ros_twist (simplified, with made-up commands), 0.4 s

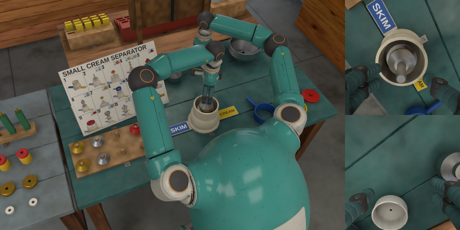R 610 -235 124, 0 0 -100, 63 77 0, 80, tips 0 -49 145, 12 48 146, -12 48 147. L 396 -123 174, 0 0 -100, 76 -65 0, 58, tips 0 38 145, 12 -37 147, -12 -37 146. Base. Camera -264 448 1174, 51 -31 -80, -50 -87 2

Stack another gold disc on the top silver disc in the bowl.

right_twist: {linear: {x: 0.000, y: 0.000, z: 0.000}, angular: {x: 0.00, y: 0.00, z: 0.00}}
right_gripper: {position: 0.080}
right_thumb: {thumb_x: 0.000, thumb_y: 0.000, thumb_z: 0.000}
right_index: {index_x: 0.000, index_y: 0.000, index_z: 0.000}
right_middle: {middle_x: 0.000, middle_y: 0.000, middle_z: 0.000}
left_twist: {linear: {x: 0.013, y: 0.179, z: 0.022}, angular: {x: 0.00, y: 0.00, z: 0.00}}
left_gripper: {position: 0.058}
left_thumb: {thumb_x: 0.000, thumb_y: 0.000, thumb_z: 0.000}
left_index: {index_x: 0.000, index_y: 0.000, index_z: 0.000}
left_middle: {middle_x: 0.000, middle_y: 0.000, middle_z: 0.000}
cmd_vel: {linear: {x: 0.000, y: 0.000}, angular: {z: 0.000}}
